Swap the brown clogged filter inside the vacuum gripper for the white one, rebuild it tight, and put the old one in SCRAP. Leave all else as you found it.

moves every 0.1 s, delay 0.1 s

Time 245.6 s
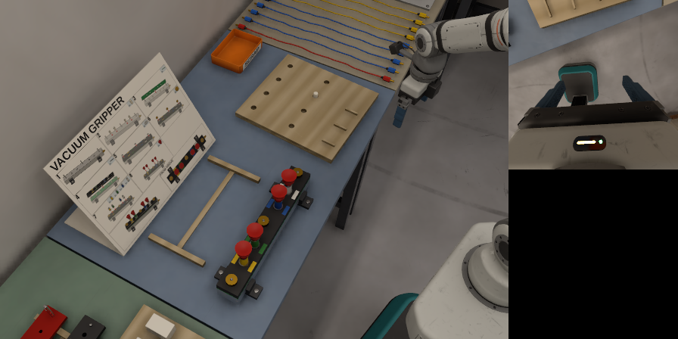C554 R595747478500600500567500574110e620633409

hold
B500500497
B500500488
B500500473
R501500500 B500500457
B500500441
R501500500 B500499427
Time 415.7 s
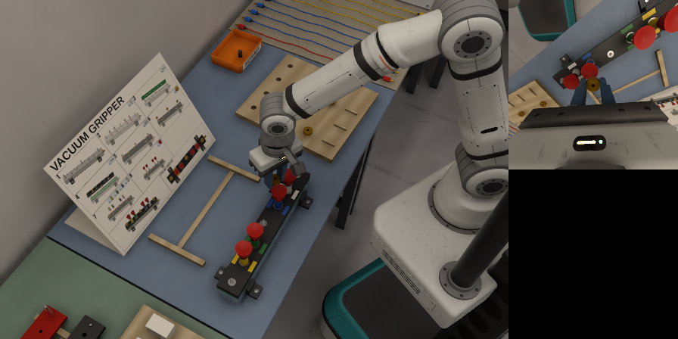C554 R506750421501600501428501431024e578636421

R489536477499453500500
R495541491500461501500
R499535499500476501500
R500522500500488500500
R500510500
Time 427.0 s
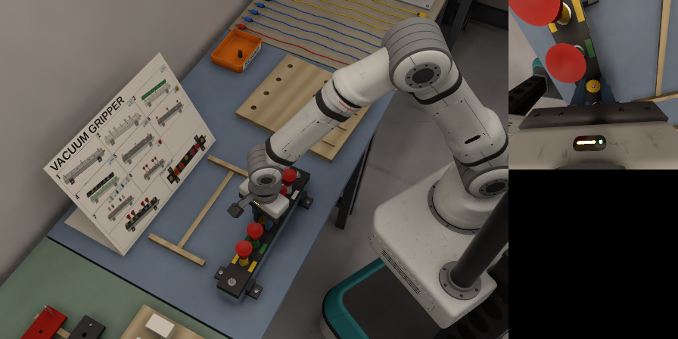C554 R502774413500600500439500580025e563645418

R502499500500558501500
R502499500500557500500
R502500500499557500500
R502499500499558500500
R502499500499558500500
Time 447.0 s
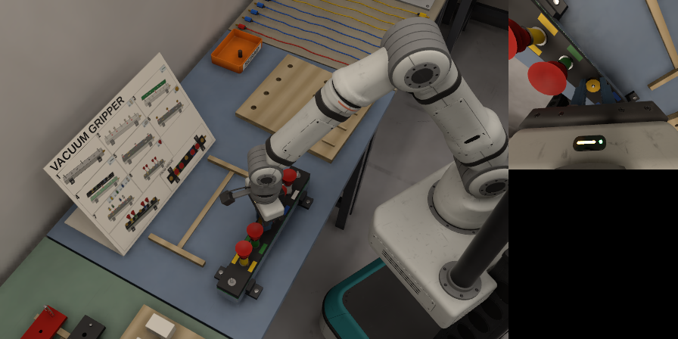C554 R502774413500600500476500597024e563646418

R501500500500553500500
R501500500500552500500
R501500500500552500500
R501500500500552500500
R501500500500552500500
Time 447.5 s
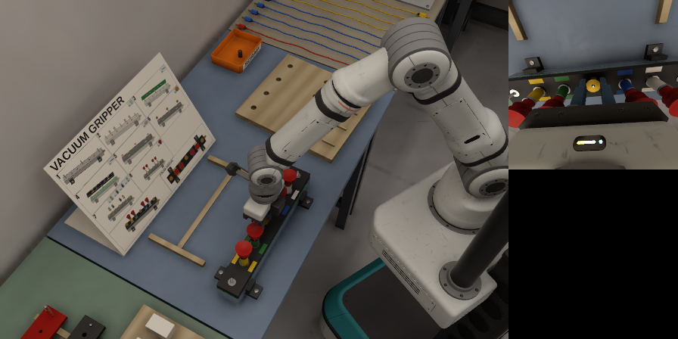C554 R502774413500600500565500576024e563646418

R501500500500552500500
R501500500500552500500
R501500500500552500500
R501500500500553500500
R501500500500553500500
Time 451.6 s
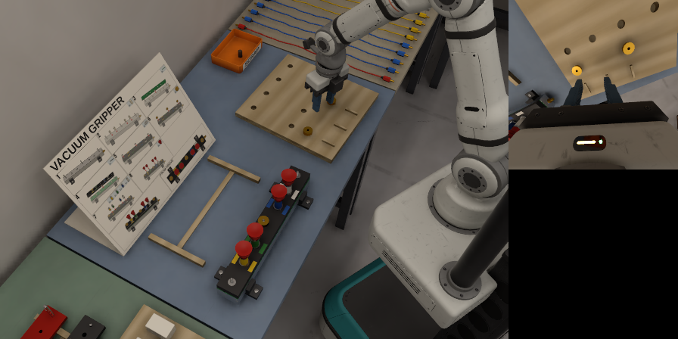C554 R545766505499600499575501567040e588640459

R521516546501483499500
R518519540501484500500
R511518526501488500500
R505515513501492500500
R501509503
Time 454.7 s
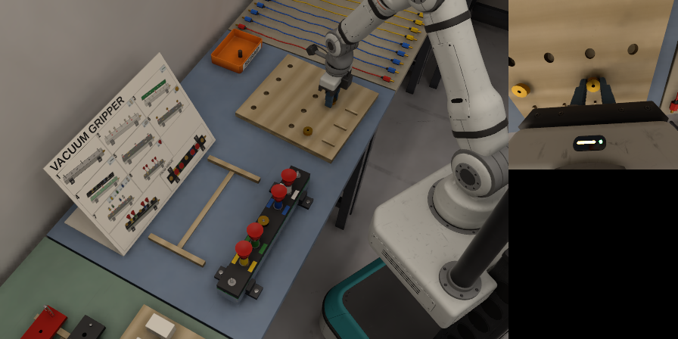C554 R553784523500600500555500584024e585651476

R497468492500466500500
R493468482500455499500
R489473472500450499500
R485482462500449500500
R483489455499449500500
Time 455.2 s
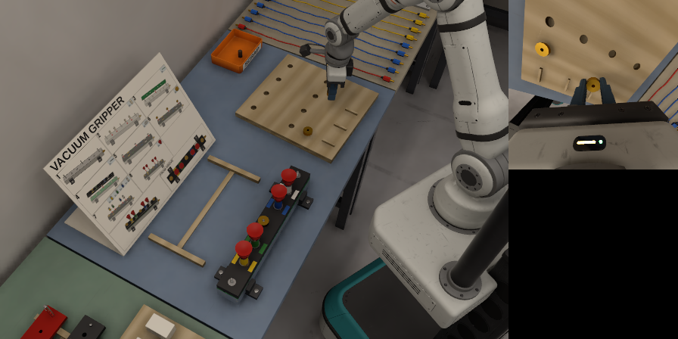C554 R549770514500600501487499599024e588642463

R481492451499449500500
R481493450499450500500
R481493451500450500500
R481493451500449500500
R481493451499449500500
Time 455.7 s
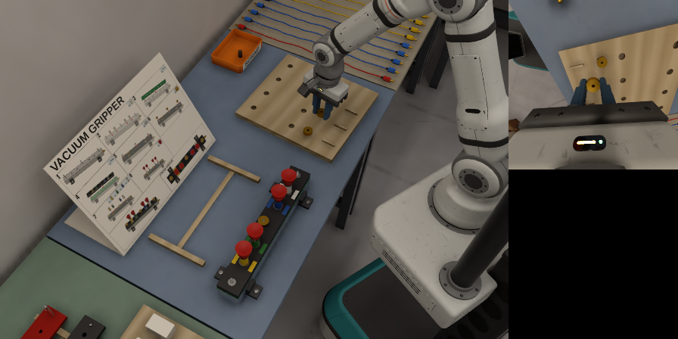C554 R540766488500600501413500549024e587636448

R481493451499450500500
R480493451499450500500
R481493451499449500500
R481495452499449500500
R482498455499450501500
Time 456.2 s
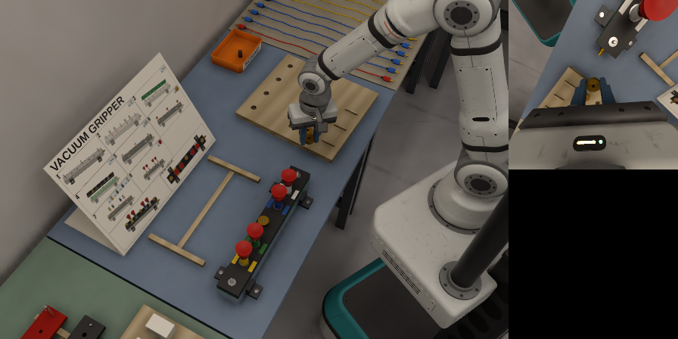C554 R530762462501600500408501460024e586634436

R486507465499453500500
R491515477499459500500
R495518489499474500500
R498515496500488501500
R500508500500496501500
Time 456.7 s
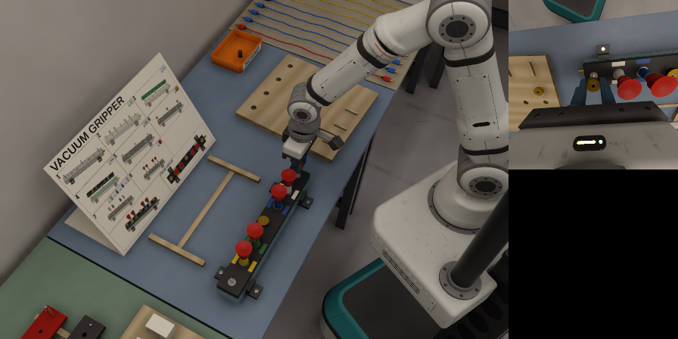C554 R524768449501600500454500411024e579636434

hold
hold
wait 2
R500500500
R499501500
R499503500
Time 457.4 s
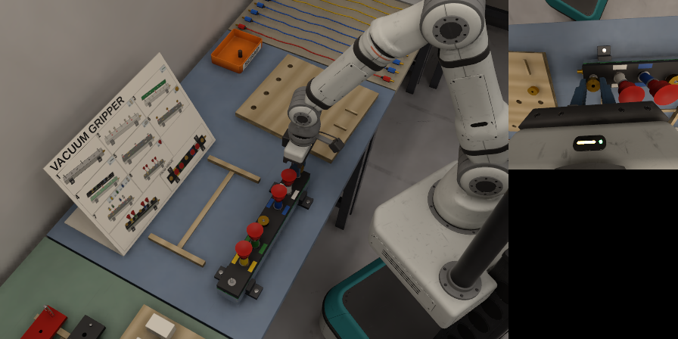C554 R524769449500600500456500410024e579637434

R500504500
R500505500
R500505500
R500505500
R501505500
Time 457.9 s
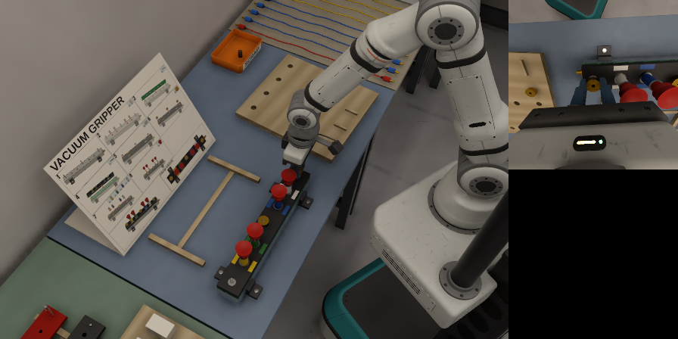C554 R524772449500600500456500410024e577638435

R501505499
R500505500
R500505500
R500505499
R500500500
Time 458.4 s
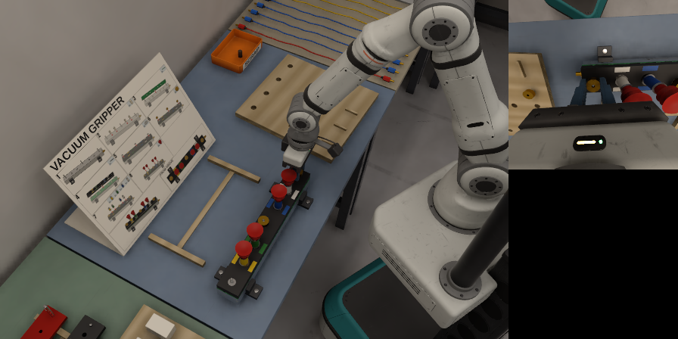C554 R524773449500600500456500410024e575639435

hold
hold
hold
hold
hold
R500500500500523500500
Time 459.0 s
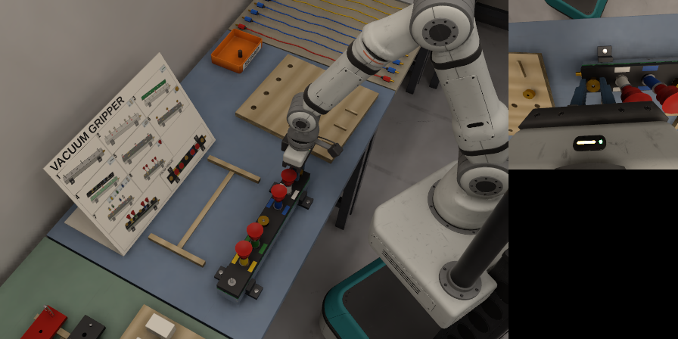C554 R524773449500600500456500410024e575639435

R500501499500546500500
R500501500500557500500
R500501500500557500500
R500501500500558500500
R501501500500558500500
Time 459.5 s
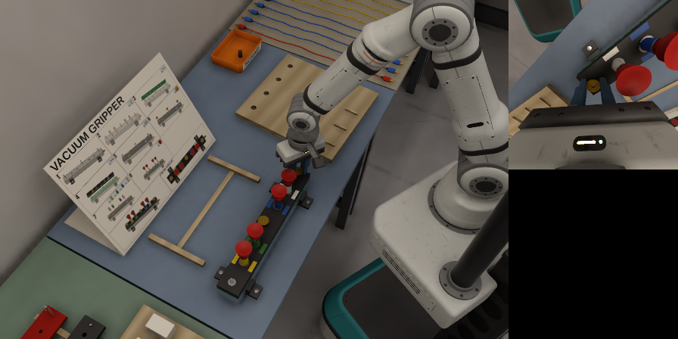C554 R524773449500600500404500473024e575639435

R501501500500558500500
R501501500500557500500
R501501500500557500500
R501501500500558500500
R501501500500558500500
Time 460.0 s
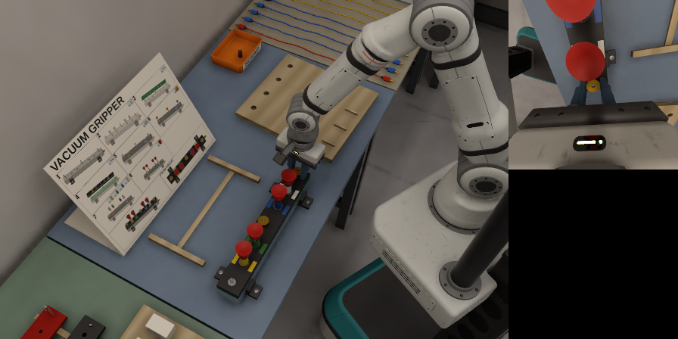C554 R524774449500600500429500570024e575639435

R501501500500558500500
R501501500500558500500
R501501499500557500500
R501501499500557500500
R501501499500558500500
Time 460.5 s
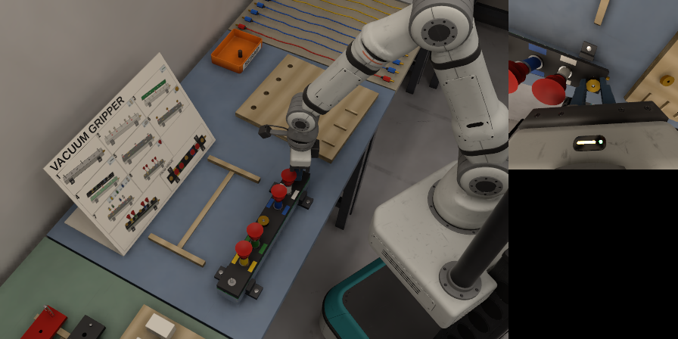C554 R524774449500600500525500597024e575639435

R501501499500558500500
R501501499500558500500
R501501499500557500500
R501501499500557500500
R501501499500558500500
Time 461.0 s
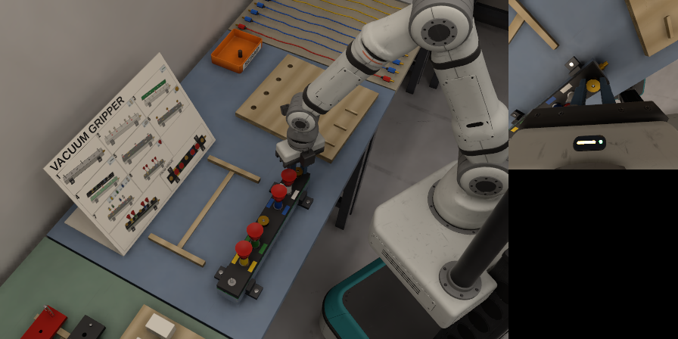C554 R524774449500600500596500527024e575639435

R501501499500558500500
R501501499500558500500
R501501499500558500500
R501501499500557500500
R500501499500557500500
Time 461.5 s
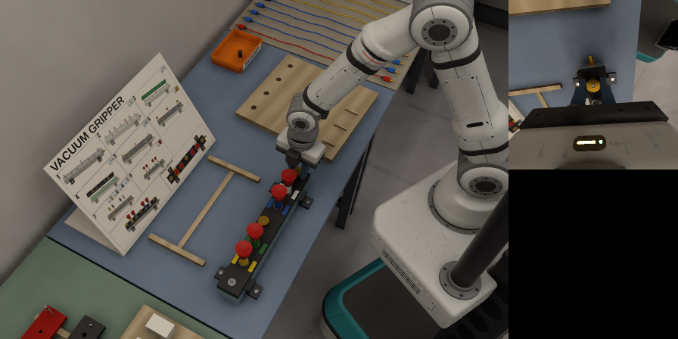C554 R524774449500600500571500430024e575639435

R500501499500558500500
R500501499500554500500
R500501499500534500500
R500501499500513500500
hold
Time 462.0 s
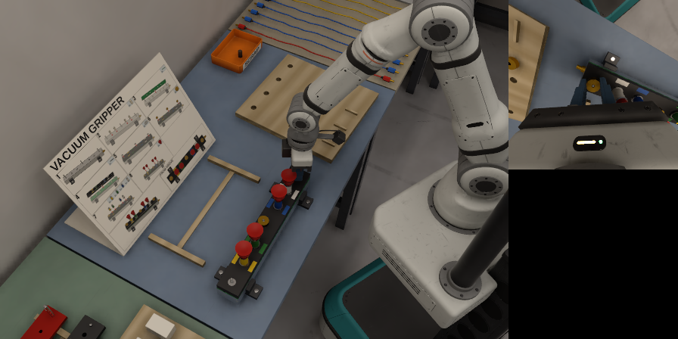C554 R524774449500600500497500400024e575639435

hold
R500500500500500500500
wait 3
R500500500500500500510
R500500500500500500508
hold
hold
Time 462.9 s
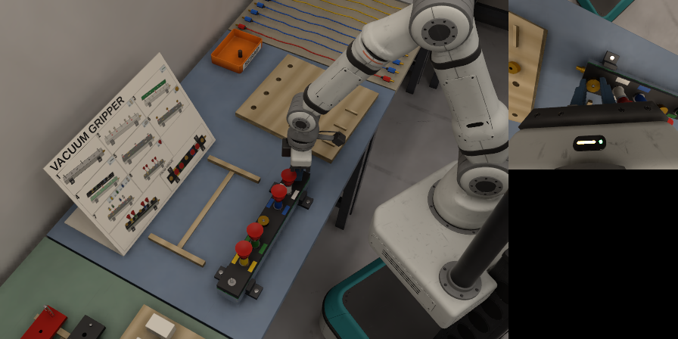C554 R524774449500600500495500400031e575639435

R500500500500498500500
R500500500500481500500
R500500499500459500500
R500500499501446500500
R501500500500443500500
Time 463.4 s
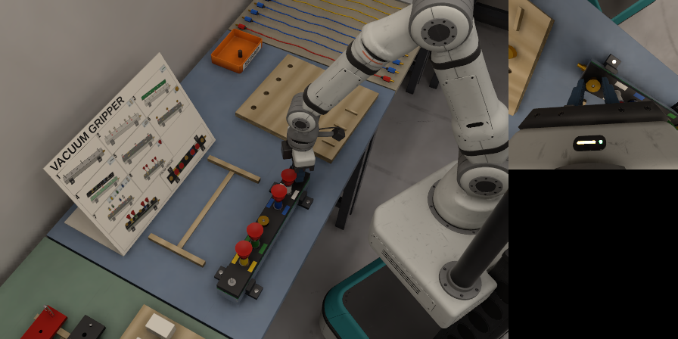C554 R524774449500600500543500410032e575639435

R501500500500442500500
R500500500500442500500
R500500500500442500500
R500500500500443500500
R500500500500443500500
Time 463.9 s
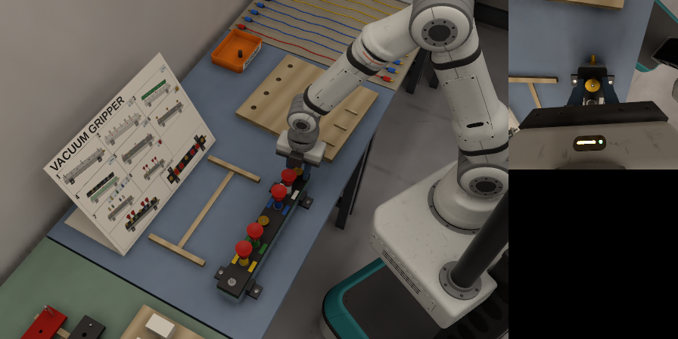C554 R524774449500600500598500482032e575639435

R500500500500442500500
R500499500500442500500
R500499500500443500500
R500500500500443500500
R500500500501442499500
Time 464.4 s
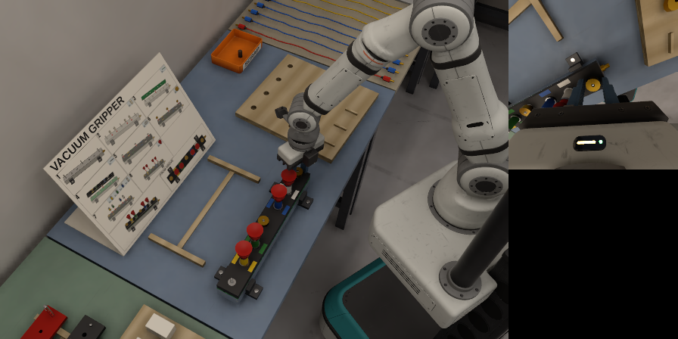C554 R524774449500600500565501576032e575639435

R500500500501442500500
R500500500500443500500
R500500500500443500500
R500500500500442500500
R500499500500442500500
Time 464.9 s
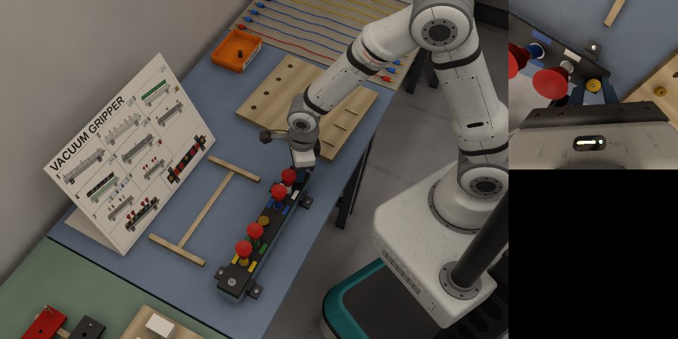C554 R524774449500600500466500594032e575639435

R500499500500443500500
R500500500500443500500
R500500500501442500500
R500500500501442500500
R500500500500442500500
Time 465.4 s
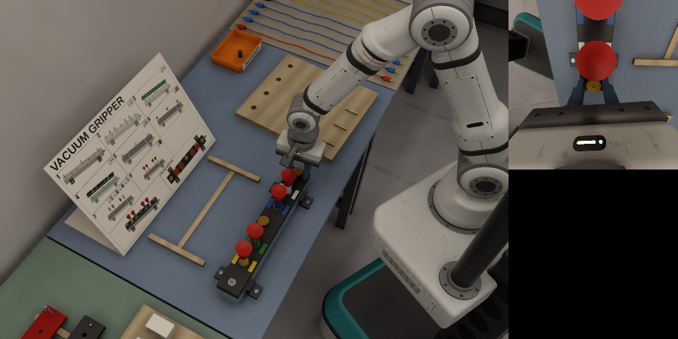C554 R524774449500600500402500518032e575639435

R500500500500443500500
R500499500500444500500
R501499500500461500500
R500500500500483500500
hold
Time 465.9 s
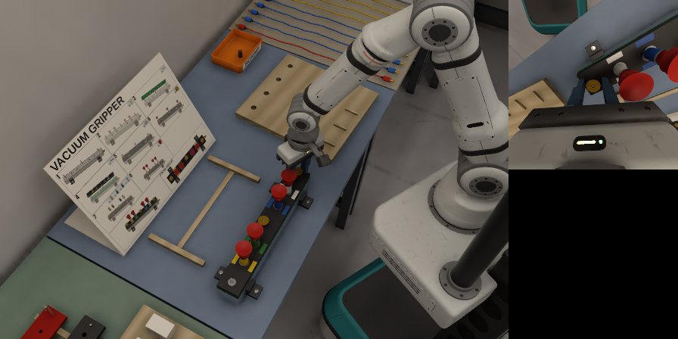C554 R524774449500600500423500437032e575639435

R500500500500500500489
hold
hold
hold
R500500500500502500500
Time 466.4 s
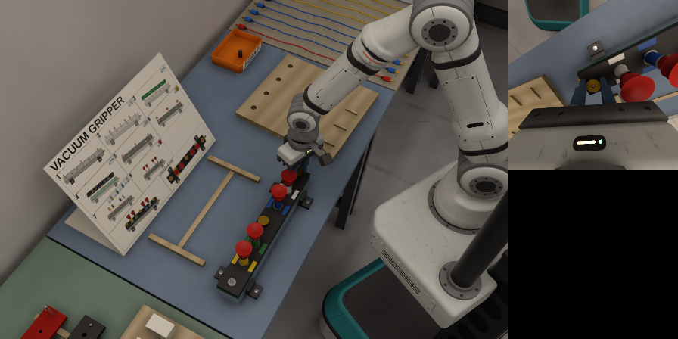C554 R524774449500600500423500436025e575639435

R500500500500519500500
R500500500500541500500
R500500500500554500500
R500500500500557500500
R501500500500558500500
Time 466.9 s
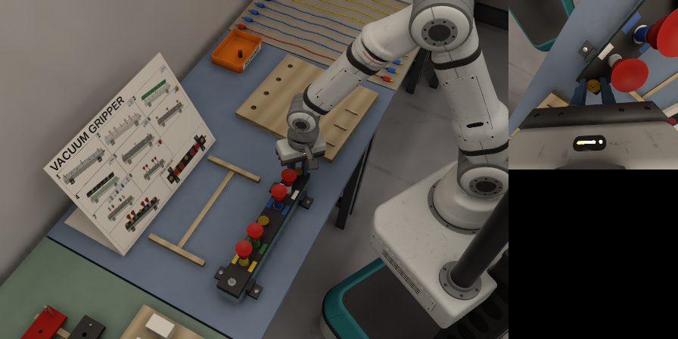C554 R524774449500600500401500490025e575639435

R501500500500558500500
R501500500500558500500
R501500500500557500500
R501500500500557500500
R501500500500558500500
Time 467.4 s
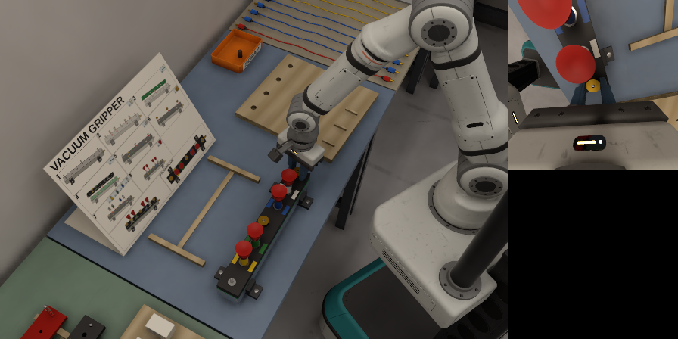C554 R524774449500600500441500581025e575639435

R501500500500558500500
R501500499500558500500
R501500499500557500500
R501500499500557500500
R501500499500558500500
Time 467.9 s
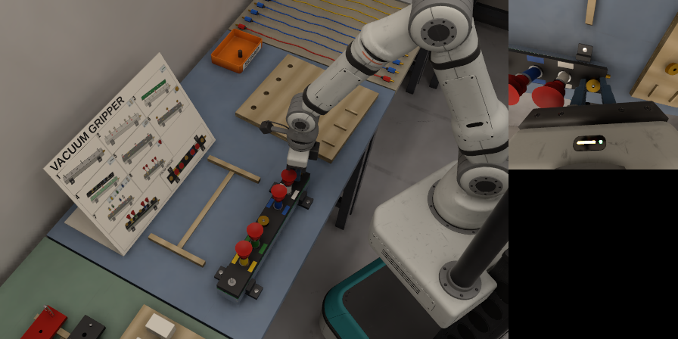C554 R524774449500600500541500591025e575639435

R501500499500558500500
R501500499500558500500
R501500499500558500500
R501500499500557500500
R501500499500557500500
